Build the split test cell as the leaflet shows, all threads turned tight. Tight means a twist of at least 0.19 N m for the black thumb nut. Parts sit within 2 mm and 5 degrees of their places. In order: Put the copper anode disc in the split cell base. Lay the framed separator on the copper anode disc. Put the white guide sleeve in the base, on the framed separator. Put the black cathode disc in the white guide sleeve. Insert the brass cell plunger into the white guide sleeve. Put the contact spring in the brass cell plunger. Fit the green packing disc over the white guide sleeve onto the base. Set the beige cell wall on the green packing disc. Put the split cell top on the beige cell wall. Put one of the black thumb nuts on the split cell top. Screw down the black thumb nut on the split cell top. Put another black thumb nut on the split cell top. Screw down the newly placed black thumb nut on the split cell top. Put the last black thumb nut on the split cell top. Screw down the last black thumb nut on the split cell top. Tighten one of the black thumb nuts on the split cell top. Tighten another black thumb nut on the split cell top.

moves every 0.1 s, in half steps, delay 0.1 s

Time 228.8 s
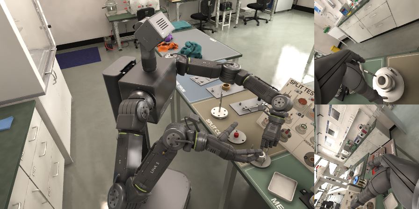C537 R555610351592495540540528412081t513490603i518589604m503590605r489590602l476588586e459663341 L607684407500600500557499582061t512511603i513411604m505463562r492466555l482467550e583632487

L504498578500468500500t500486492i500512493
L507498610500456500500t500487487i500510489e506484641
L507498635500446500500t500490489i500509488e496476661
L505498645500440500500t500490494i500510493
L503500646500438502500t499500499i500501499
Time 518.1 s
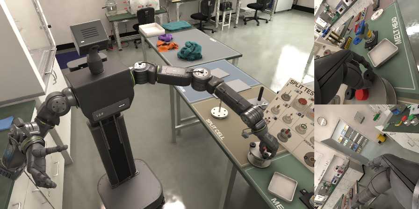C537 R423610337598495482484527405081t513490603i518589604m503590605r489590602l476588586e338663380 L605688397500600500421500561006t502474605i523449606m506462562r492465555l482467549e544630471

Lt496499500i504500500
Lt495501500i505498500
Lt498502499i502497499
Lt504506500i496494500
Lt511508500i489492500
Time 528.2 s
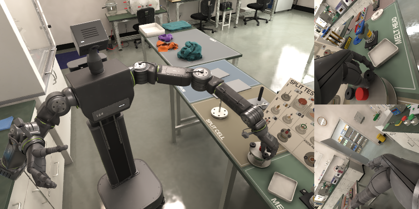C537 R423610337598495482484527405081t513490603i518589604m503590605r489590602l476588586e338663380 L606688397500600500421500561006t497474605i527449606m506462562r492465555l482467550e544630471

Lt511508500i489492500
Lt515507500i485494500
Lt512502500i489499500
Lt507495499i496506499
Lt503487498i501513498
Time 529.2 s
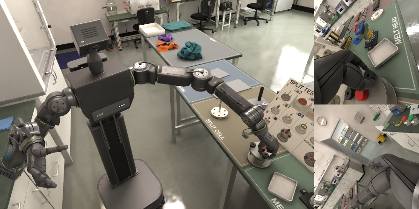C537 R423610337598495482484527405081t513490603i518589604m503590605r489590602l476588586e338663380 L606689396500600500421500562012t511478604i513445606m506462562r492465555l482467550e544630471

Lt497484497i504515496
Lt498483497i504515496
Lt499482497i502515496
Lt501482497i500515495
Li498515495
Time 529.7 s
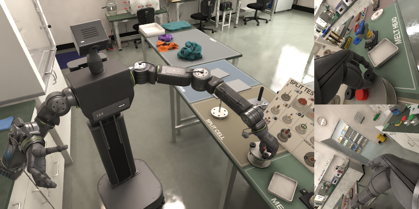C537 R423610337598495482484527405081t513490603i518589604m503590605r489590602l476588586e338663380 L606688397500600500421500561007t502474605i523449606m506462562r492465555l482467550e544630471

Lt496498500i503501500
Lt495501500i505498500
Lt496502500i504497500
Lt501505500i499494500
Lt509507500i492492500
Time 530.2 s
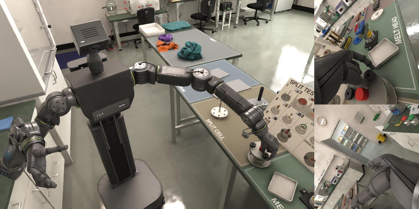C537 R423610337598495482484527405081t513490603i518589604m503590605r489590602l476588586e338663380 L606689397500600500421500561009t497476605i528447606m506462562r492465555l482467550e544630471

Lt515507500i486493500
Lt514505499i487496500
Lt508498499i492503500
Lt503490498i498511498
Lt501485497i501516497
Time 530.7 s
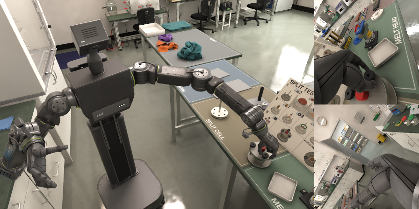C537 R423610337598495482484527405081t513490603i518589604m503590605r489590602l476588586e338663380 L606689397500600500421500562014t513479604i512444606m506462562r492465555l482467550e544630471

Lt498486497i503515496
hold
Lt497486497
Lt497485496i503514495
Lt498484496i504515495
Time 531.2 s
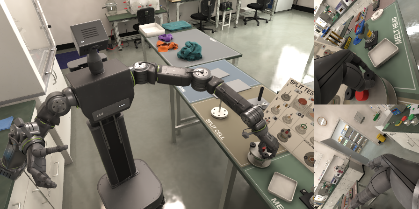C537 R423610337598495482484527405081t513490603i518589604m503590605r489590602l476588586e338663380 L606689396500600500421500561012t510478605i514445606m506462562r492465555l482467550e544630471

Lt498483497
Lt499483497i502515495
Lt501482498i500515496
Li499515496
Lt497497500i503502500
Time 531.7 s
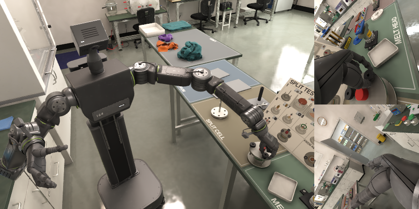C537 R423610337598495482484527405081t513490603i518589604m503590605r489590602l476588586e338663380 L606688397500600500421500561005t501473605i523450606m506462562r492465555l482467550e544630471

Lt496500500i505499500
Lt495502500i504497500
Lt499503500i501496500
Lt506507500i495493500
Lt513508500i488493500
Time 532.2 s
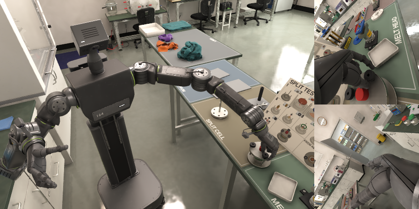C537 R423610337598495482484527405081t513490603i518589604m503590605r489590602l476588586e338663380 L606689397500600500421500562011t499477605i526445606m506462562r492465555l482467550e544630471

Lt515506500i486495500
Lt511501499i490500499
Lt505493499i496507499
Lt502486497i501514497
Lt501484497i502515497
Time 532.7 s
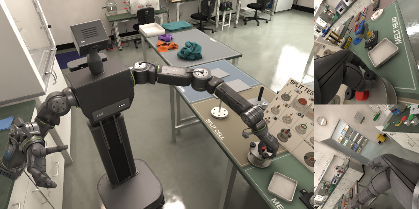C537 R423610337598495482484527405081t513490603i518589604m503590605r489590602l476588586e338663380 L606689397500600500421500562013t514478604i513445605m506462562r492465555l482467550e544630471

Lt497486497i502514497
Li503514496
Lt496486496
Lt497484496i504515495
Lt497483496i503515495
Li503515496
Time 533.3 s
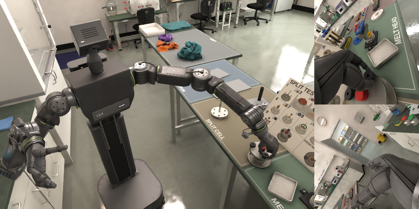C537 R423610337598495482484527405081t513490603i518589604m503590605r489590602l476588586e338663380 L606689396500600500421500561011t509478605i517446606m506462562r492465555l482467550e544630471

Lt499482497i501515495
Lt501482498i499516496
hold
Lt496499500i504500500
Lt495501499i506498499
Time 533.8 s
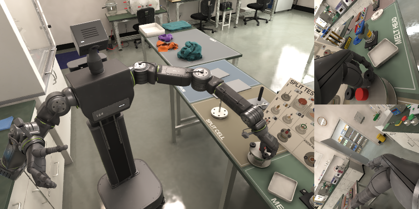C537 R423610337598495482484527405081t513490603i518589604m503590605r489590602l476588586e338663380 L606688396500600500421500561005t500473605i523450606m506462562r492465555l482467550e544630471

Lt497502499i504497499
Lt503506500i498494500
Lt510508500i490492500
Lt515507500i486493500
Lt513503500i488498500
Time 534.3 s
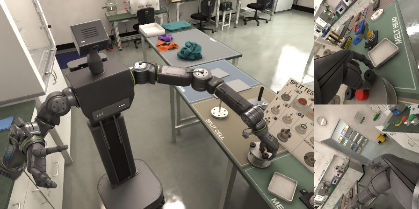C537 R423610337598495482484527405081t513490603i518589604m503590605r489590602l476588586e338663380 L606689397500600500421500561015t504480605i521442606m506462562r492465555l482467550e544630471

Lt507497499i494504499
Lt503489498i499512498
Lt501484497i502516497
Lt497486497i502514497
Lt497486497
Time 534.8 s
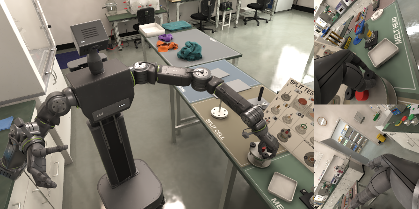C537 R423610337598495482484527405081t513490603i518589604m503590605r489590602l476588586e338663380 L606688397500600500421500562012t512478604i513445606m506462562r492465555l482467550e544630471

Li503514496
Lt498485496i504514495
Lt497484496i504515495
Lt498483497i504515496
Lt499482497i502515496
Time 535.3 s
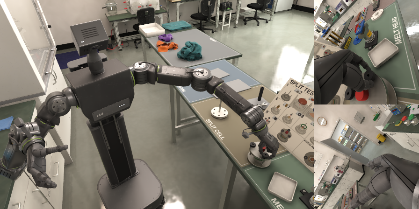C537 R423610337598495482484527405081t513490603i518589604m503590605r489590602l476588586e338663380 L606689397500600500421500561010t506477604i519447606m506462562r492465555l482467550e544630471

Lt501482498i500515496
Lt503482497i498515495
Lt496497500i503502500
Lt495500500i504498500
L500500502t496502500i504497500
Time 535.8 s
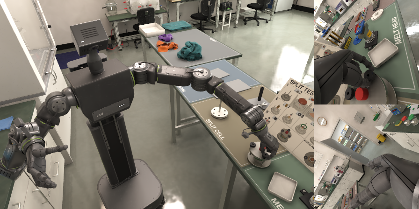C537 R423610337598495482484527405081t513490603i518589604m503590605r489590602l476588586e338663380 L606688397500600500421500561006t498474605i526450606m506462562r492465555l482467550e544630471

Lt500504500i500495500
Lt507507500i493493500
Lt514507500i487493500
Lt515506499i487495500
Lt510500499i492501500
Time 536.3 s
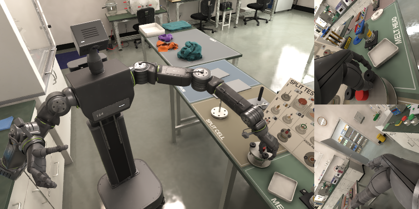C537 R423610337598495482484527405081t513490603i518589604m503590605r489590602l476588586e338663380 L606689397500600500421500562018t510481605i516441606m506462562r492465555l482467550e544630471

Lt504492498i497509498
Lt501485497i501515497
Lt497485497i502515497
Li502514497
Li502514496
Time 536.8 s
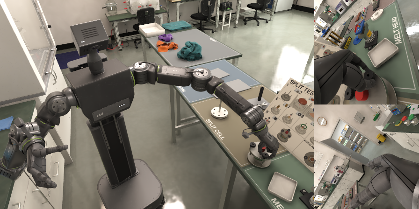C537 R423610337598495482484527405081t513490603i518589604m503590605r489590602l476588586e338663380 L606689397500600500421500562012t512478604i513445606m506462562r492465555l482467550e544630471

Lt497485496i503514495
Li504514495
Lt497483496i504515495
Lt498482497i503515496
Li502515496
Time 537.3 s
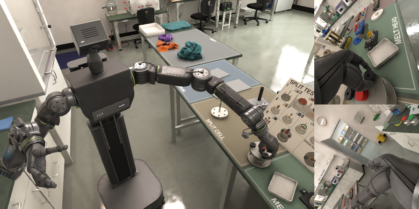C537 R423610337598495482484527405081t513490603i518589604m503590605r489590602l476588586e338663380 L606689397500600500421500561009t505477604i520447606m506462562r492465555l482467550e544630471

Lt502482498i500515496
Lt496496500i503502500
Lt496499500i504500500
Lt495501500i504498500
Lt498502500i502497500
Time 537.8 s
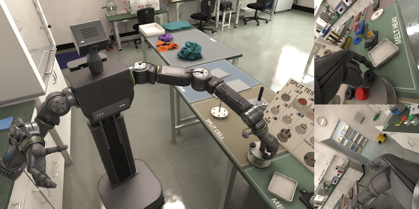C537 R423610337598495482484527405081t513490603i518589604m503590605r489590602l476588586e338663380 L606689397500600500421500561006t498474605i526449606m506462562r492465555l482467550e544630471

Lt504506500i496493500
Lt512507500i489492500
Lt515507500i485494500
Lt512503499i489499499
Lt506495499i495506499
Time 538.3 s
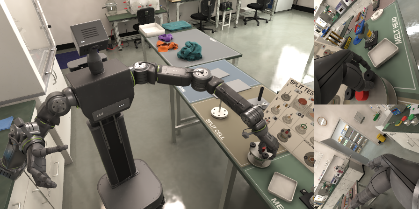C537 R423610337598495482484527405081t513490603i518589604m503590605r489590602l476588586e338663380 L606689397500600500421500562018t511482605i513440606m506462562r492465555l482467550e544630471

Lt503487497i501513497
Lt501484497i502516497
Lt497486497
Li502514496
Lt497486496i504514495
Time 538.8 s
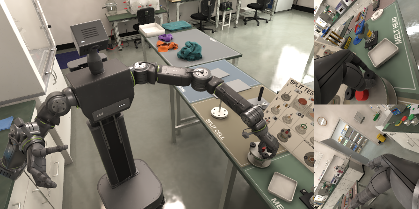C537 R423610337598495482484527405081t513490603i518589604m503590605r489590602l476588586e338663380 L606689396500600500421500562012t512478605i512445606m506462562r492465555l482467550e544630471

Lt497485496
Lt498484496i504514495
Lt499483497i503515496
Lt500482497i502515496
Lt501482498i500515496
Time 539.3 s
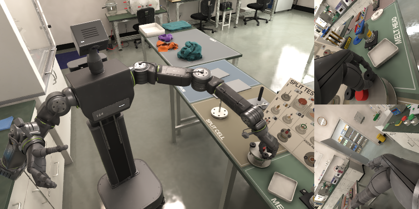C537 R423610337598495482484527405081t513490603i518589604m503590605r489590602l476588586e338663380 L606689397500600500421500561008t504475604i521448606m506462562r492465555l482467550e544630471

Li498515495
Lt496498500i503501500
Lt495501500i504498500
Lt496502500i503496500
L498500502t502505500i499494500
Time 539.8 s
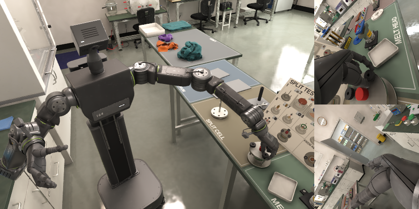C537 R423610337598495482484527405081t513490603i518589604m503590605r489590602l476588586e338663380 L606689397500600500421500561007t496474605i527448606m506462562r492465555l482467550e544630471

Lt509508500i492492500
Lt515508500i487493500
Lt514505499i487496500
Lt509498499i493503500
Lt503490498i498511498
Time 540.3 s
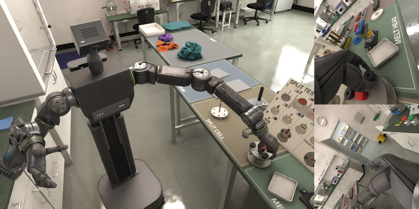C537 R423610337598495482484527405081t513490603i518589604m503590605r489590602l476588586e338663380 L606689397500600500421500562018t513481604i513441606m506462562r492465555l482467550e544630471

Lt501485497i502516497
Lt497486497i502515496
hold
Lt497486497i503514496
Lt497485497i504514496
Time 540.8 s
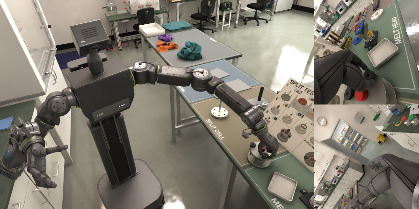C537 R423610337598495482484527405081t513490603i518589604m503590605r489590602l476588586e338663380 L606689396500600500421500561012t511478604i513445606m506462562r492465555l482467550e544630471

Li504515495
Lt498483496i503515495
Lt499483497i502516495
Lt500482497
Li499515496
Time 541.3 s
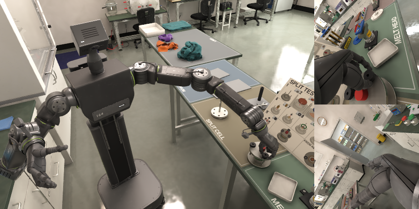C537 R423610337598495482484527405081t513490603i518589604m503590605r489590602l476588586e338663380 L606689396500600500421500561007t503475605i522448606m506462562r492465555l482467550e544630471

Lt497497500i504502500
Lt496500500i505500500
Lt495501500i505498500
Lt499503500i501496500
Lt506507500i495493500
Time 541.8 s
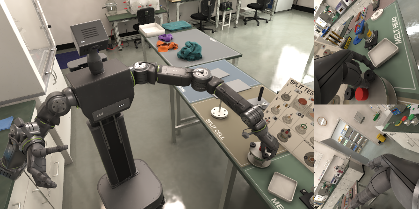C537 R423610337598495482484527405081t513490603i518589604m503590605r489590602l476588586e338663380 L606689397500600500421500561008t497475605i528448606m506462562r492465555l482467550e544630471

Lt513508500i488492500
Lt515506500i486494500
Lt510501499i490500499
Lt505493499i496508499
Lt502486497i501514497
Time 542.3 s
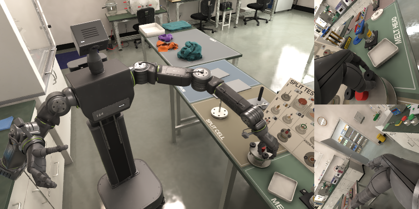C537 R423610337598495482484527405081t513490603i518589604m503590605r489590602l476588586e338663380 L606689397500600500421500562015t513480604i513443605m506462562r492465555l482467550e544630471

Lt501484497i502515497
Lt497486497
Li502514496
Lt497486496i503514495
Lt497485496i504515495
Lt497484496i504515495
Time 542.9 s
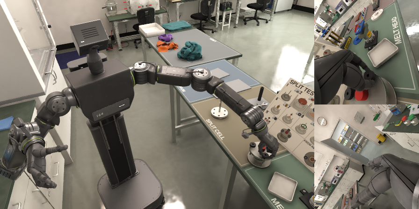C537 R423610337598495482484527405081t513490603i518589604m503590605r489590602l476588586e338663380 L606689396500600500421500561012t509478604i515445605m506462562r492465555l482467550e544630471

Lt498483497i503515496
Lt500482497i502516496
Lt501482498
Li498515495
Lt496498500i503500500
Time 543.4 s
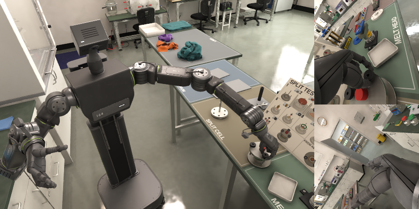C537 R423610337598495482484527405081t513490603i518589604m503590605r489590602l476588586e338663380 L605689397500600500421500561005t501473605i525451606m506462562r492465555l482467550e544630471

Lt495501499i504497500
Lt497503499i503496500
Lt502506500i497494500
Lt510508500i491492500
Lt515507500i486493500
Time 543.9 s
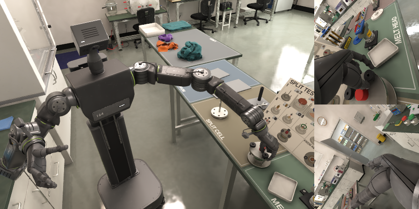C537 R423610337598495482484527405081t513490603i518589604m503590605r489590602l476588586e338663380 L606689397500600500421500562013t501479605i524444606m506462562r492465555l482467550e544630471

Lt513503500i488497500
Lt508496499i494504499
Lt503489498i499512498
Lt501484497i502516497
Lt497486497i502514497
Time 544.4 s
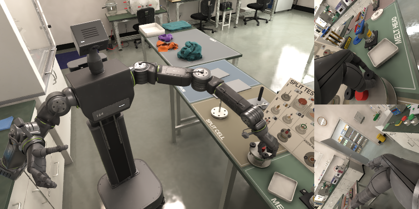C537 R423610337598495482484527405081t513490603i518589604m503590605r489590602l476588586e338663380 L606689397500600500421500562012t513478604i513445606m506462562r492465555l482467550e544630471

Li502514496
Lt498486497i503514496
Lt498485496
Lt497484496i504515495
Lt497483496i503515495
Lt498482497i502516495
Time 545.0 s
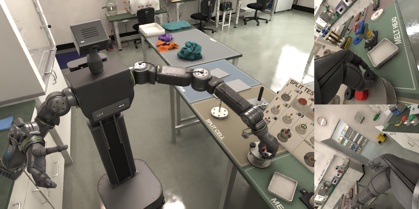C537 R423610337598495482484527405081t513490603i518589604m503590605r489590602l476588586e338663380 L606689397500600500421500561011t508477604i518446606m506462562r492465555l482467550e544630471

Li501516496
Lt502482498
Lt496497500i503501500
Lt495500500i504498500
Lt496502500i504497500
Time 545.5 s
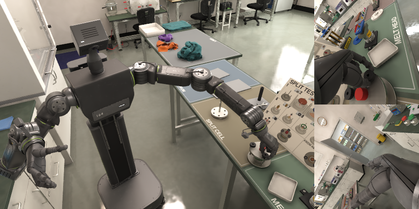C537 R423610337598495482484527405081t513490603i518589604m503590605r489590602l476588586e338663380 L605689397500600500421500561005t499474605i525450606m506462562r492465555l482467550e544630471

Lt500504500i500495500
Lt507507500i493492500
Lt514508500i487492500
Lt515506499i487495500
Lt510500499i492501500
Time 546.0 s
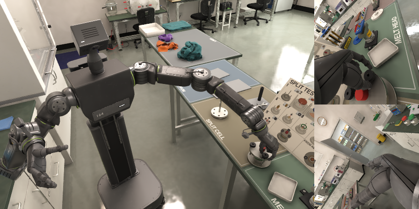C537 R423610337598495482484527405081t513490603i518589604m503590605r489590602l476588586e338663380 L606689397500600500421500562017t507481605i518441606m506462562r492465555l482467550e544630471

Lt504491498i497509498
Lt501485497i501516497
Lt498485497i502515496
hold
Lt498486497i503514496
